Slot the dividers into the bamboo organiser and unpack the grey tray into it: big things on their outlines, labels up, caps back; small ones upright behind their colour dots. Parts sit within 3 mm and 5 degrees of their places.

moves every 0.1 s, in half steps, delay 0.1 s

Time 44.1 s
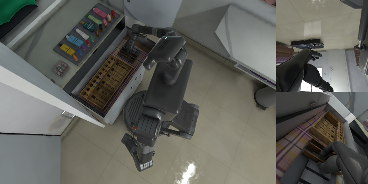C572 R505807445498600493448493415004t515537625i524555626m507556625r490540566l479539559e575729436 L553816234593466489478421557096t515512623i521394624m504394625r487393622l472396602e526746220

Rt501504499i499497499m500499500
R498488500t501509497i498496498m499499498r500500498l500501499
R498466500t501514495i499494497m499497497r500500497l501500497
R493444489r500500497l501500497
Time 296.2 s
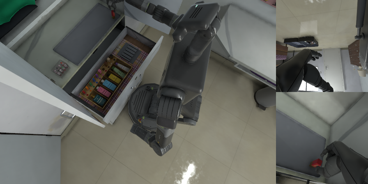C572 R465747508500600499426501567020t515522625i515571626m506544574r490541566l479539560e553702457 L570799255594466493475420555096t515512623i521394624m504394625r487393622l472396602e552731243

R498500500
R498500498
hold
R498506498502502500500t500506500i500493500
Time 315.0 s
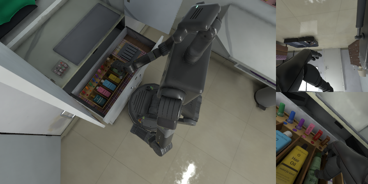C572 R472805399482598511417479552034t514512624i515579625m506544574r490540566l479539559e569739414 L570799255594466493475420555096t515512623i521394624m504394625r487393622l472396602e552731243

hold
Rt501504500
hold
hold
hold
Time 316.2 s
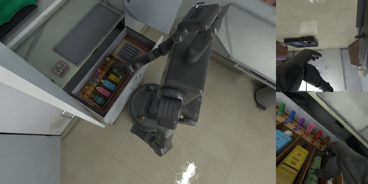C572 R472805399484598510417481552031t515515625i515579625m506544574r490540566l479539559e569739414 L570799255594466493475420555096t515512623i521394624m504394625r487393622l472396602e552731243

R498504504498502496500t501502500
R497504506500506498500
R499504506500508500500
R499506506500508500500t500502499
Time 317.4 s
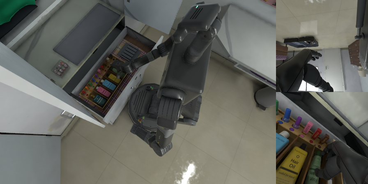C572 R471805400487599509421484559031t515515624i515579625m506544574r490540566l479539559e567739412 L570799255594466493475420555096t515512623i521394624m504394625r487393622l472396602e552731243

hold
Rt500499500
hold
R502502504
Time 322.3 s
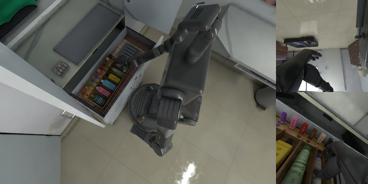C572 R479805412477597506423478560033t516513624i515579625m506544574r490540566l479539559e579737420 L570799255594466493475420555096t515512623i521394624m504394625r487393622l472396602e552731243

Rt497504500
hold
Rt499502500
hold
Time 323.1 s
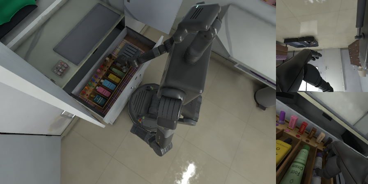C572 R479805412476597506423477560029t514518625i515579625m506544574r490540566l479539559e579737420 L570799255594466493475420555096t515512623i521394624m504394625r487393622l472396602e552731243

Rt500496500
hold
Rt500495500
hold
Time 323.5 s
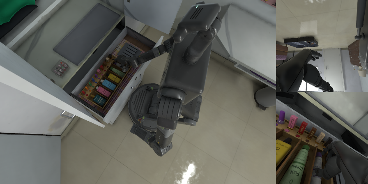C572 R478805412476597507423477560029t515517624i515579625m506544574r490540566l479539559e579737420 L570799255594466493475420555096t515512623i521394624m504394625r487393622l472396602e552731243

Rt499495500
Rt499495500
Rt499496501
hold
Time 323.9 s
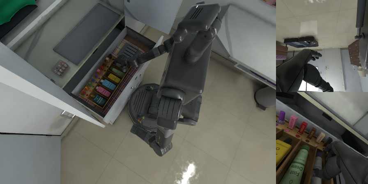C572 R478805412476597507423477560032t516514624i515579625m506544574r490540566l479539559e579737420 L570799255594466493475420555096t515512623i521394624m504394625r487393622l472396602e552731243

Rt499497501
Rt499498500
hold
R502500502
R502492502t499499500
R500480502498500500500t499500500
R500470500496498498500t500502500
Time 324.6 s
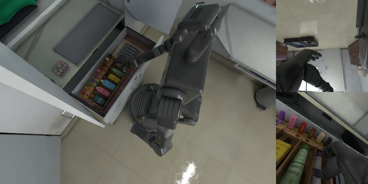C572 R479804412477597507423477560035t515512625i515579625m506544574r490540566l479539559e580737420 L570799255594466493475420555096t515512623i521394624m504394625r487393622l472396602e552731243

R500474498494496495500
R500486496491496493500
R498494496487494491500
R500494496485494490500
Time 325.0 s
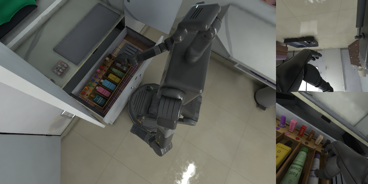C572 R479800411479598502421482559033t515513625i515579625m506544574r490540566l479539559e580736423 L570799255594466493475420555096t515512623i521394624m504394625r487393622l472396602e552731243

R500494496487494493500
R500496496487494493500
R501496494487494491500
R499494494489494493500
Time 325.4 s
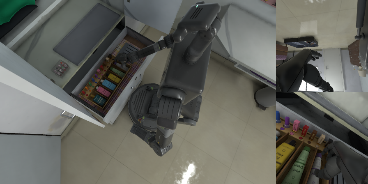C572 R480799410487599490417494556033t515513625i515579625m506544574r490540566l479539559e578734429 L570799255594466493475420555096t515512623i521394624m504394625r487393622l472396602e552731243

R498496498492496495500
hold
hold
hold
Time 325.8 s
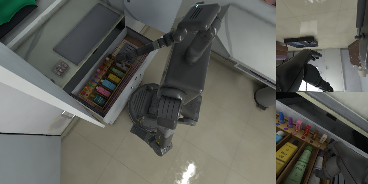C572 R480798409490598485416499554033t515513625i515579625m506544574r490540566l479539559e578733430 L570799255594466493475420555096t515512623i521394624m504394625r487393622l472396602e552731243

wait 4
Rt502501500i500502500
Rt522512500i501515499m500500510r500500502
Rt546534490i504538492m498517538r499501520l500499510
Rt551555473i507550481m497565549r495532550l495512534
Rt528566458i508542477m498598521r492585541l486549542
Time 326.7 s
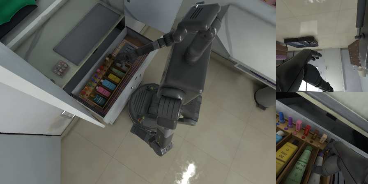C572 R480798409490598486416499554030t539526624i516597624m506544591r490539573l479538562e578733430 L570799255594466493475420555096t515512623i521394624m504394625r487393622l472396602e552731243

Rt496559458i508524482m500589486r493601506l481577518
Rt485536474i505511490m501547476l485568491
Rt491514489i502503497m501510493r501517489l493531486
Rt497498503i496486513m500491506r501498501l500508493
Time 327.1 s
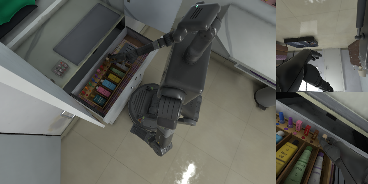C572 R480798409490598485416499554029t561601575i526641600m504650605r482641602l460616592e578733430 L570799255594466493475420555096t515512623i521394624m504394625r487393622l472396602e552731243

R498502502t496482512i490455527m499445520r501470515l502491506
Rt485469514i492424525m501407495r504424506l508455513
Rt473458505i496426510m502414462r507409468l515426491
Rt470461494i500455499m502454453r506438451l514438465
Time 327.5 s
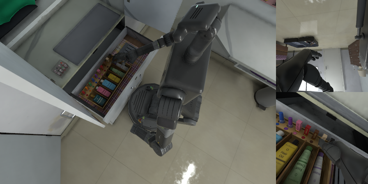C572 R480798409490598486416499554000t549579589i517581629m505569617r485580618l464586603e578733430 L570799255594466493475420555096t515512623i521394624m504394625r487393622l472396602e552731243

Rt479473494i500484497m501488473r503480459l515472459
Rt488486495l505495480
Rt496496498m500500495r500500494l500500493
Rt497498498i501496499m500500496l500500497
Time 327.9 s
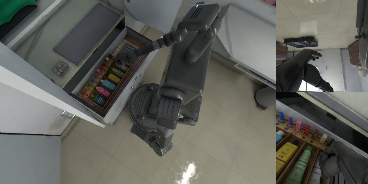C572 R480798409490598486416499554000t523546582i517553626m506544578r490540568l478539563e578733430 L570799255594466493475420555096t515512623i521394624m504394625r487393622l472396602e552731243

R500502502l500500497
R500508500500500498500t499499499i500496499
R500508500
hold
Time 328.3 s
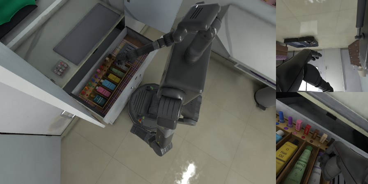C572 R480799409490598486416500554000t521545580i517549625m506544574r490540566l477539560e578733430 L570799255594466493475420555096t515512623i521394624m504394625r487393622l472396602e552731243

hold
R500514500
R502528496
R502532496
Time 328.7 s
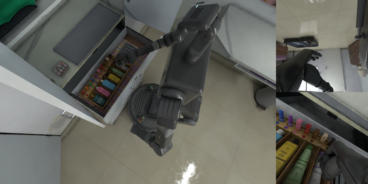C572 R480802409491599486416500554000t521545580i517548625m506544574r490540566l478539560e577734428 L570799255594466493475420555096t515512623i521394624m504394625r487393622l472396602e552731243

R500526498
R498520500e494502497
R498516500
R500508504
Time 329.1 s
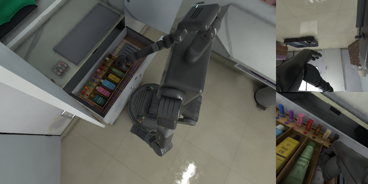C572 R480806408491599486416500554000t521545580i517548625m506544574r490540566l478539560e577734427 L570799255594466493475420555096t515512623i521394624m504394625r487393622l472396602e552731243

R501502508
R503500512
R503502512
Ri500502501
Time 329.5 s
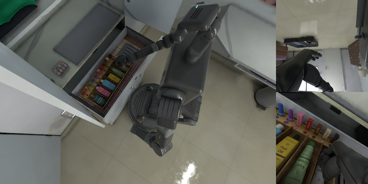C572 R480807409490598486416500554000t521544580i517546624m506544574r490540566l478539560e577734428 L571799255594466493475420555096t515512623i521394624m504394625r487393622l472396602e552731243

hold
R502500502i499504501
R500494500
R498490500
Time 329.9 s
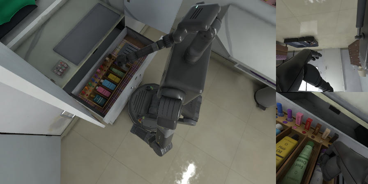C572 R481807410490599486416500554000t521544580i518546624m506544574r490540566l478539560e577734428 L570799255594466493475420555096t515512623i521394624m504394625r487393622l472396602e552731243

R498486498
R498482500i500502501
R500482500
R500488502i500501500
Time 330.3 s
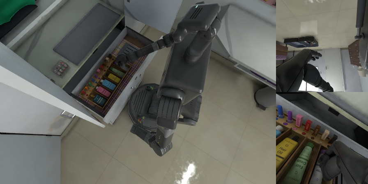C572 R481804409491599486416500554000t521544580i517547624m506544574r490540566l478539560e577733429 L570799255594466493475420555096t515512623i521394624m504394625r487393622l472396602e552731243

hold
hold
hold
R498512496
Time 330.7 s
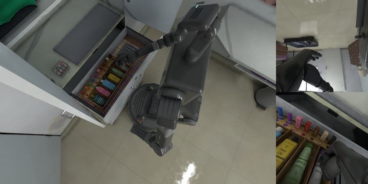C572 R481802409491599486416500554000t521544580i517548624m506544574r490540566l478539560e578733429 L570799255594466493475420555096t515512623i521394624m504394625r487393622l472396602e552731243

R499524492
R501526492
R498520496
R500510502
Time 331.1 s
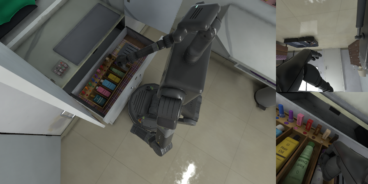C572 R481807408491599486416500554000t521544580i517548624m506544574r490540566l478539560e577735427 L570799255594466493475420555096t515512623i521394624m504394625r487393622l472396602e552731243

R499504506
R501500508i499503501
R501500508
hold
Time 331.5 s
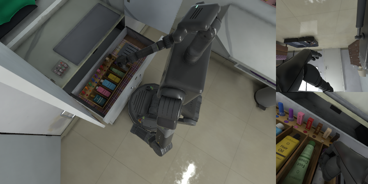C572 R481807409491599486416500554000t521544580i517548624m506544574r490540566l478539560e577734427 L570799255594466493475420555096t515512623i521394624m504394625r487393622l472396602e552731243

R500500504
R498494502
R498486502
R498478500i500498499
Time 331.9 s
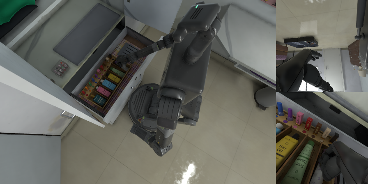C572 R481807409491599486416500554000t521544580i517550625m506544574r490540566l478539560e577734428 L570799255594466493475420555096t515512623i521394624m504394625r487393622l472396602e552731243

R500474502i500497499
R500482500i500498500
Re499494510
Ri500499500
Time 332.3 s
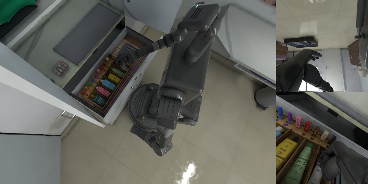C572 R481803409491599486416500554000t521544580i517548625m506544574r490540566l478539560e578733430 L570799255594466493475420555096t515512623i521394624m504394625r487393622l472396602e552731243

Ri500499500
R498500500
R492492495
R487486487502498498500i500501500
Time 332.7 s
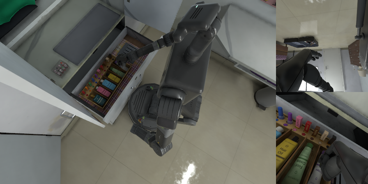C572 R481803409491599486416500554000t521544580i517547624m506544574r490540566l478539560e577733430 L570799255594466493475420555096t515512623i521394624m504394625r487393622l472396602e552731243

R479488472506496497500
R472494459509496495500
R472500457507496495500
R476504463507496495500i500502501
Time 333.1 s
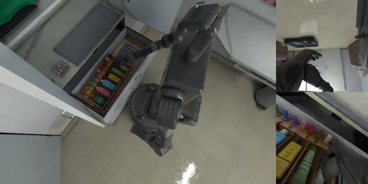C572 R477801403493599490415500552000t521544580i518546624m506544574r490540566l478539560e571735424 L570799255594466493475420555096t515512623i521394624m504394625r487393622l472396602e552731243

R481506472
R486508478
R491506489
R496504498
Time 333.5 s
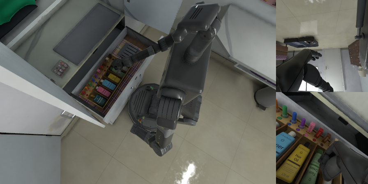C572 R473802397495600492414500551000t521544580i518548624m506544574r490540566l478539560e568736421 L570799255594466493475420555096t515512623i521394624m504394625r487393622l472396602e552731243

hold
hold
R502508500
R502516498
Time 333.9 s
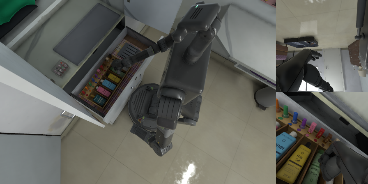C572 R473803397495600492414500551000t521544580i518548625m506544574r490540566l478539560e567736420 L570799255594466493475420555096t515512623i521394624m504394625r487393622l472396602e552731243

R502518498
R500512500
R498506504
R495502506
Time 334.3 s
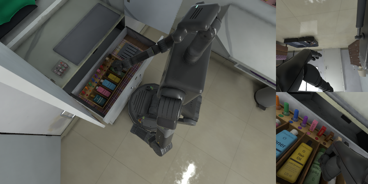C572 R473805396495600492414500551000t521544580i518547624m506544574r490540566l478539560e567737419 L570799255594466493475420555096t515512623i521394624m504394625r487393622l472396602e552731243

R495502508i499501500
R495502508
hold
R497500506
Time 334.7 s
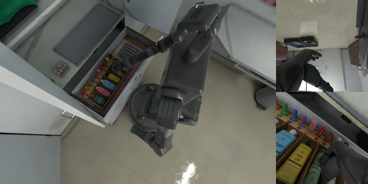C572 R473806397495600492414500551000t521544580i518545624m506544574r490540566l478539560e567737419 L570799255594466493475420555096t515512623i521394624m504394625r487393622l472396602e552731243

hold
hold
hold
R496502502i499504501
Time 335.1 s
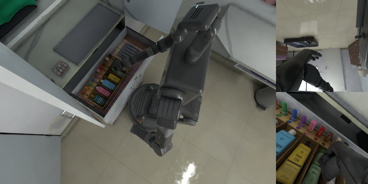C572 R472805398495600492414500551000t521544580i518545624m506544574r490540566l478539560e567737419 L570799255594466493475420555096t515512623i521394624m504394625r487393622l472396602e552731243

hold
R496500504
R496500504
R496500504i499505502
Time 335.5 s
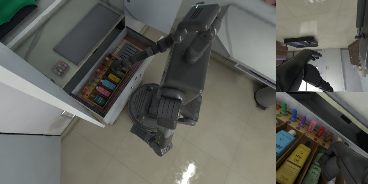C572 R472806398495600492414500551000t521544580i518545624m506544574r490540566l478539560e566736419 L570799255594466493475420555096t515512623i521394624m504394625r487393622l472396602e552731243

hold
Ri499506502
R500500500i499506502
R500498500i499506502
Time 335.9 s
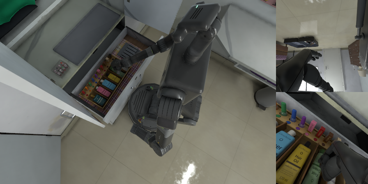C572 R472805398495600492414500551000t521544580i517547624m506544574r490540566l478539560e566736419 L570799255594466493475420555096t515512623i521394624m504394625r487393622l472396602e552731243

R500496500
R502492498
R503490494i500501500
R503488494i500497499
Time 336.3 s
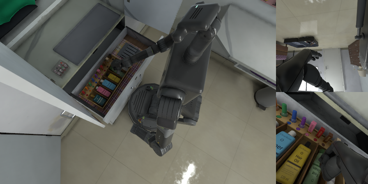C572 R472804397495600492414500551000t521544580i517552626m506544574r490540566l478539560e567737419 L570799255594466493475420555096t515512623i521394624m504394625r487393622l472396602e552731243

R503490494i501496499
R502494496
hold
hold
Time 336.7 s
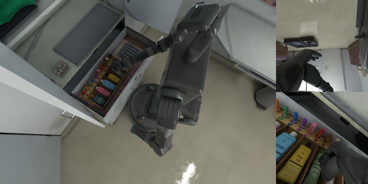C572 R473802396495600492414500551000t521544580i517549625m506544574r490540566l478539560e567737419 L570799255594466493475420555096t515512623i521394624m504394625r487393622l472396602e552731243

hold
R498474502e499496512
R498448502e502492520
R500426502e502492522
R502416498e502492520
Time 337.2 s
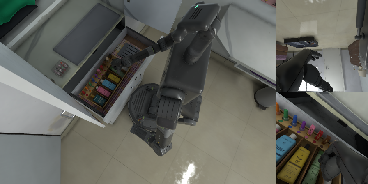C572 R473795396495600492414500551000t521544580i518548625m506544574r490540566l478539560e567735423 L570799255594466493475420555096t515512623i521394624m504394625r487393622l472396602e552731243

R511412491e504494517
R524414480e509496511
R543420468e518500506
R556426459e522504498
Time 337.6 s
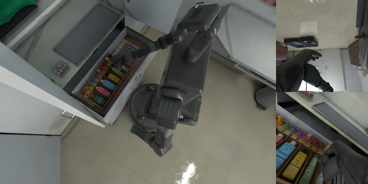C572 R477777393495600492414500551000t521544580i518548625m506544574r490540566l478539560e570735425 L570799255594466493475420555096t515512623i521394624m504394625r487393622l472396602e552731243

R563434454e523506490
R561438454e520508486
R548450463e512508485
R533466475e505506486
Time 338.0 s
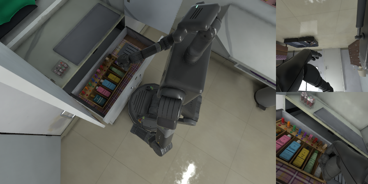C572 R490763384495600492414499551000t521544580i518548625m506544574r490540566l478539560e574736423 L571799255594466493475420555096t515512623i521394624m504394625r487393622l472396602e552731243

R518482486e503502492
hold
hold
hold
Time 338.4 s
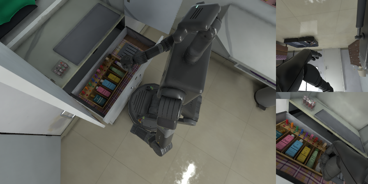C572 R493759382495600492414500551000t521544580i518548625m506544574r490540566l478539560e574736422 L570799255594466493475420555096t515512623i521394624m504394625r487393622l472396602e552731243

R492518519
R488536539
R484554557
R481562564
